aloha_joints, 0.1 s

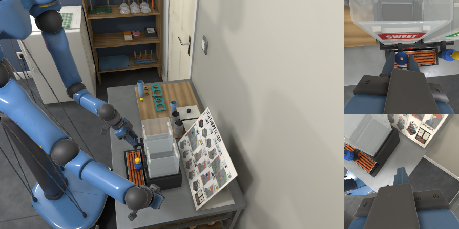R joints 23 44 48 35 -91 -87, 684 -333 200, 24 52 -82, 91 -42 0, 0. L joints -40 9 100 -21 -88 43, 503 -31 169, 49 6 -87, 12 -99 0, 34. Torso joints 780. Base. Camera 785 -861 1194, -8 71 -70, 99 14 3
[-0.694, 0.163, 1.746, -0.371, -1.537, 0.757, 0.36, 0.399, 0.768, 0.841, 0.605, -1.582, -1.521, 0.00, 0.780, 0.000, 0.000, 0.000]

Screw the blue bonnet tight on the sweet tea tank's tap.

[-0.622, 0.108, 1.815, -0.215, -1.447, 0.412, 0.31, 0.399, 0.769, 0.839, 0.605, -1.581, -1.521, 0.00, 0.780, 0.000, 0.000, 0.000]
